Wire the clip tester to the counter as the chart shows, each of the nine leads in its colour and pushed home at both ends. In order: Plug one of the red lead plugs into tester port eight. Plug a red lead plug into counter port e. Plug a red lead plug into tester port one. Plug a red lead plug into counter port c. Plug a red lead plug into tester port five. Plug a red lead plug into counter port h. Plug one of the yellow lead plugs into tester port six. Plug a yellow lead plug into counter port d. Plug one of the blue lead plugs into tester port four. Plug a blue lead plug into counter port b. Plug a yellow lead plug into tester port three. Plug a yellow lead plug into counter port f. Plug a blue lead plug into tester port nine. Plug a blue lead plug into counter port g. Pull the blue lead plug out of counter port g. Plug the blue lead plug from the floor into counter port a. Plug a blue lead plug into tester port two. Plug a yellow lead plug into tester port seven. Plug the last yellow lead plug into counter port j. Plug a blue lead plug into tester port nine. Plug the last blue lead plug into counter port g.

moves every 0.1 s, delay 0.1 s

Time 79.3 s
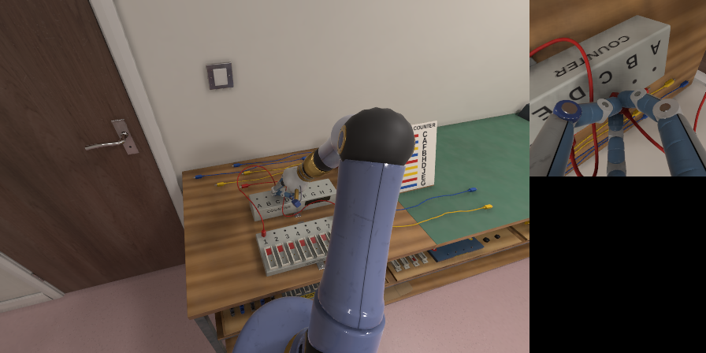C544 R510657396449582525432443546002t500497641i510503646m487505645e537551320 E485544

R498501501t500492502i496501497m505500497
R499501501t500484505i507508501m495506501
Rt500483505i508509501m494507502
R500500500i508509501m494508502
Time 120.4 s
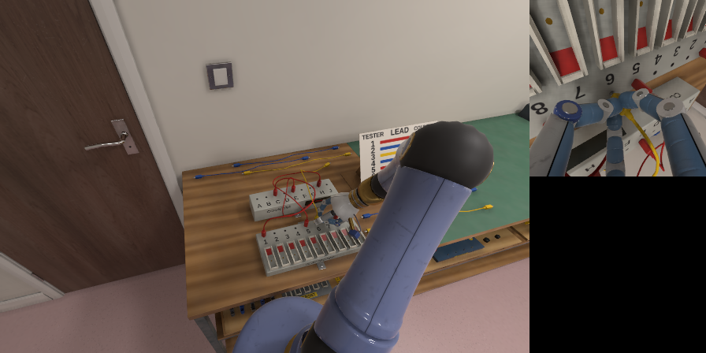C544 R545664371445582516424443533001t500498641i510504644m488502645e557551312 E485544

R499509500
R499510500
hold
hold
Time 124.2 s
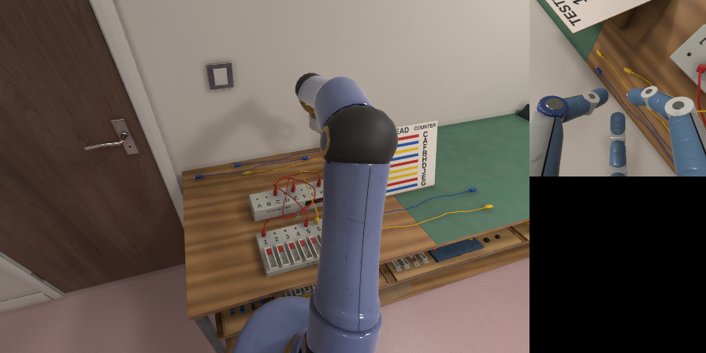C544 R554617426545580541423558473025t500479646i518511646m482510647e531549318 E485544

R499543534500495485500
R499552526500495486500
R501559519500496488500
R502562514499497490500
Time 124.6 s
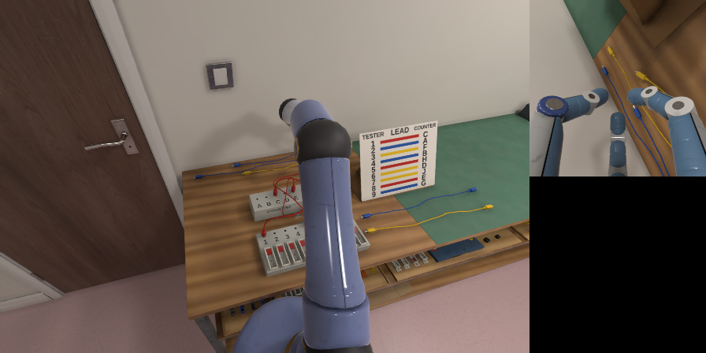C544 R554635440558569544439572467025t500479646i518511646m482510647e524564334 E485544

R504559511499498492500
R506552510500499494500
R509542509500499496500
R510532507
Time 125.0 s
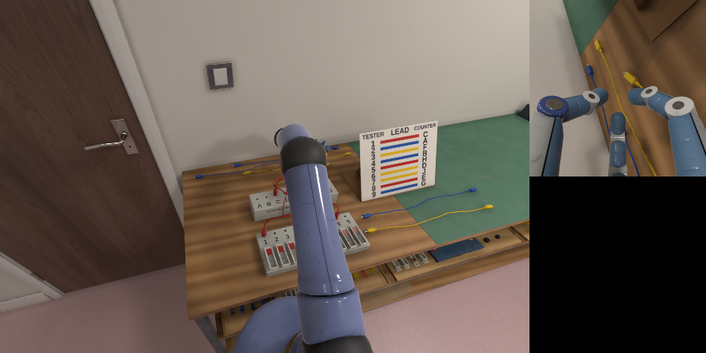C544 R556658446564562545448578465025t500479646i518511646m482510647e519579345 E485544

R507518504
hold
R501501499
hold
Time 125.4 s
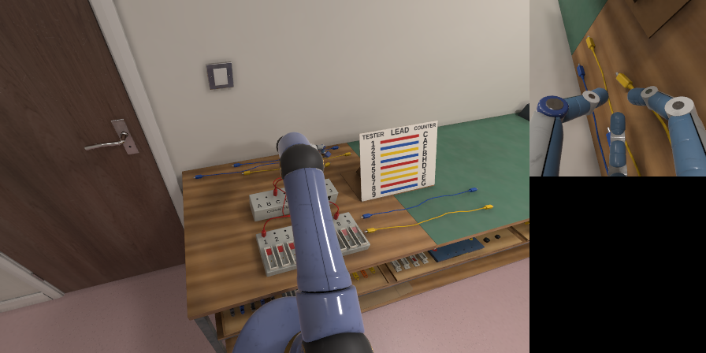C544 R558664448565562545449579465025t500479646i518511646m482510647e519586348 E485544

hold
hold
R510506504500498500500
R519512508500497500500
R520516509500497500500
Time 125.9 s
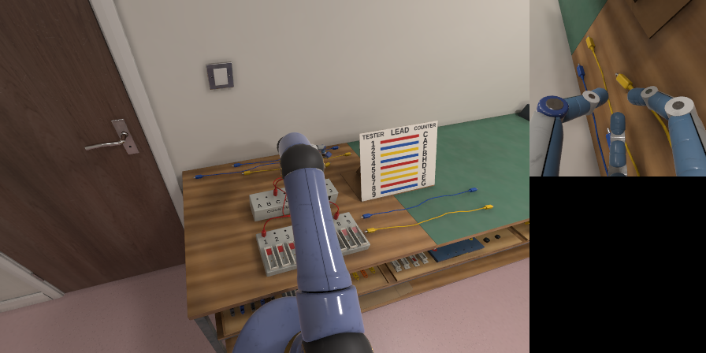C544 R560665448564562546450579464025t500479646i518511646m482510647e520587349 E485544

R515516508
R511514506
R506511504
hold
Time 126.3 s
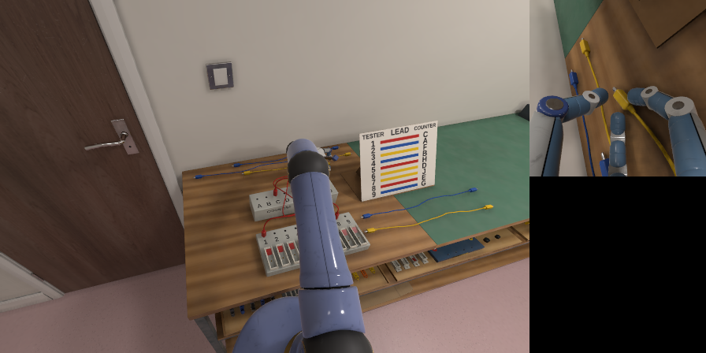C544 R567672452563562547451579463025t500479646i518511646m482510647e524594351 E485544

R501501500
R500501500500499500500
hold
Ri501501501
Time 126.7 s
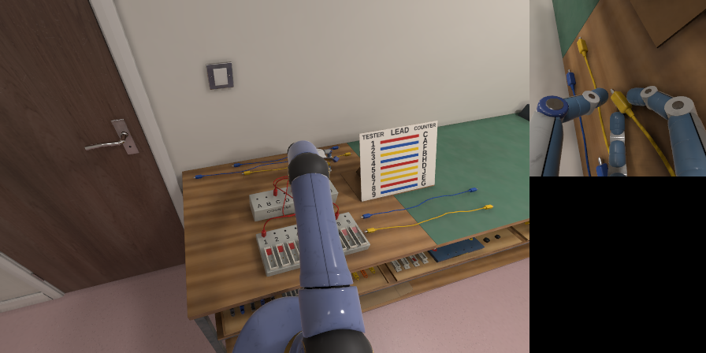C544 R568674452563562548451579463025t500479646i518510646m482510646e525595352 E485544

Rt500502500i499499500m502500500
Rt500505500i496498500m504498500
Ri496498500m504498500
Rt500505500i496498500m504498500
Rt500505500i496498500m504498500
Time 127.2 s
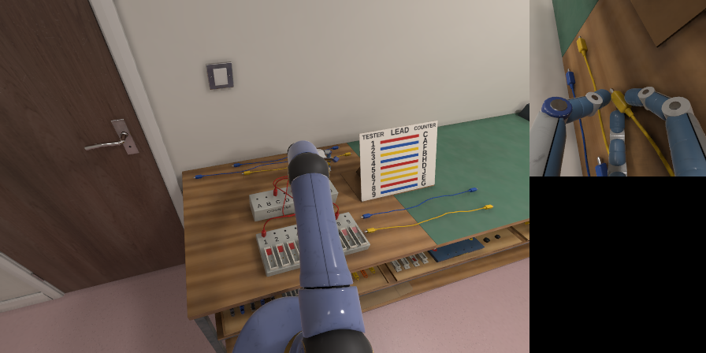C544 R568674452563562548451579463018t500483646i515508646m485508646e525595351 E485544

Rt500505500i496498500m504498500
Rt500501500i499500500m501500500
Rt500504497i492496495m509496495
Rt500512493i482491488m518490488
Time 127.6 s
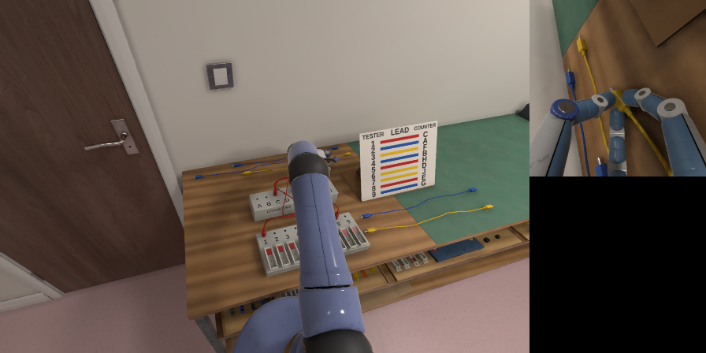C544 R568674452563562548451579463012t500489646i513507647m487507647e525595351 E485544

Rt500518488i474486481m526486480
Rt500516489i472487479m528487479
Rt500514491
Ri473488480
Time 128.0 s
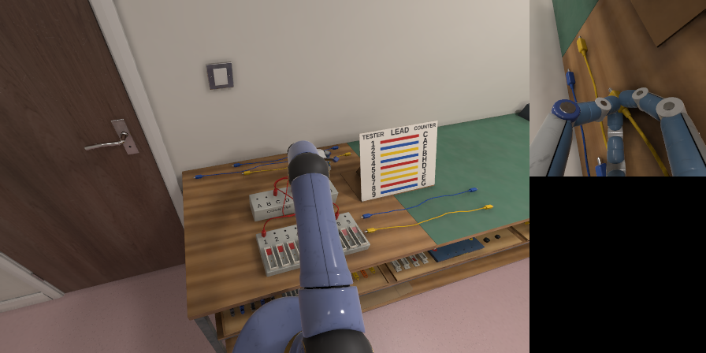C544 R568674452563562548451579463003t500495642i511503645m489503645e525595351 E485544

Rm528489480
hold
hold
R500490500
R500479499
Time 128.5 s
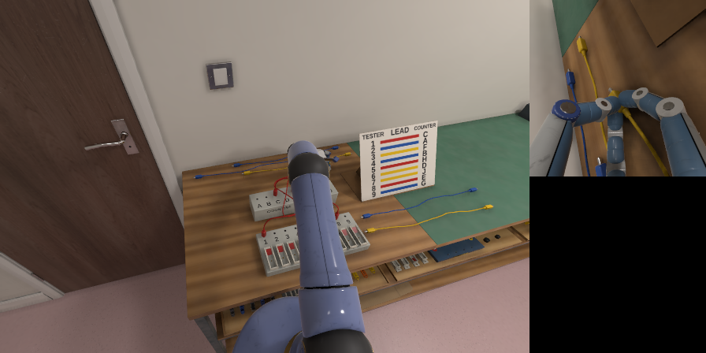C544 R568673452563562548451579462003t500495642i511503645m489503645e525595351 E485544

R496467495500501501500
R491458490500502504500
R484450482499502507500t500513492i472489480
R480446476498503510500
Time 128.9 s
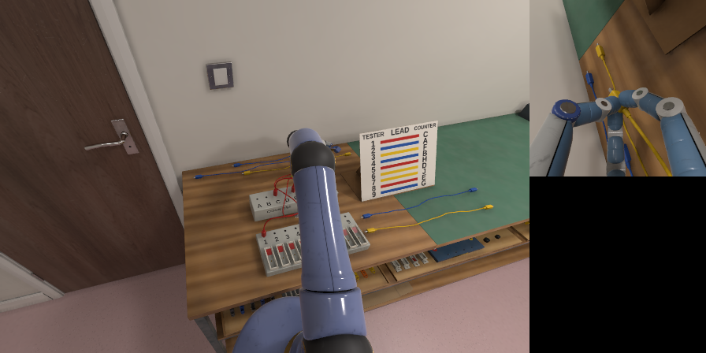C544 R565658449561564547447577464003t500495642i511503645m489503645e525584347 E485544

R477445474498505514500
R476448473497507517500
R476451472496508519500m529490480
R476453472496509520500
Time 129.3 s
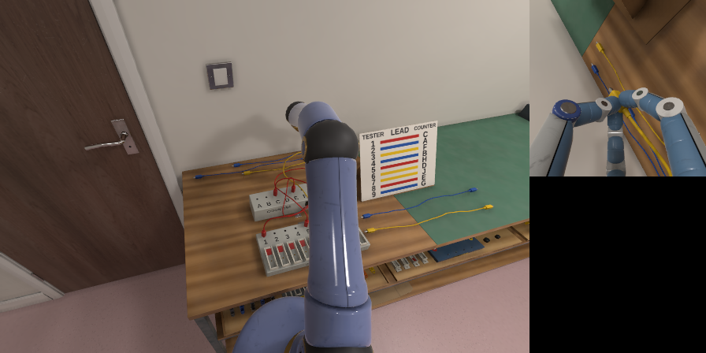C544 R554635437549577541429562467003t500495642i511503645m489503645e528564335 E485544

R476458472496510522500
R475464472496510523500
R475472471496511523500t500512492i471489479m529490479
R474480470495512523500
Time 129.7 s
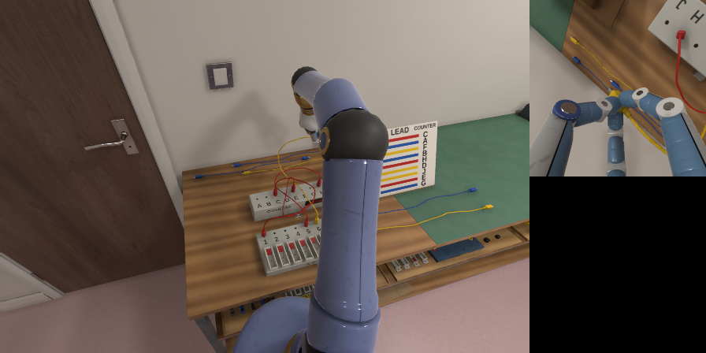C544 R543619425527591532409535476003t500495642i511503645m489503645e532554325 E485544

R474489469494512524500
R474497469495513524500
R475506470495514524500
R477514473494513524500
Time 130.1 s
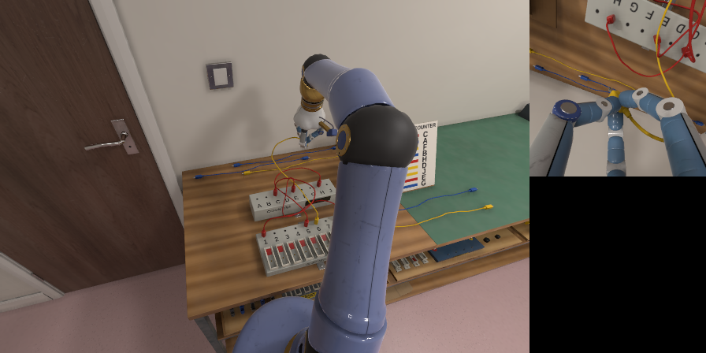C544 R530615411499597524400501493003t500495642i511503645m489503645e536548316 E485544

R482523478494513524500
R486530482494513524500i471490479
R489537485494513524500
R492541488494513523500
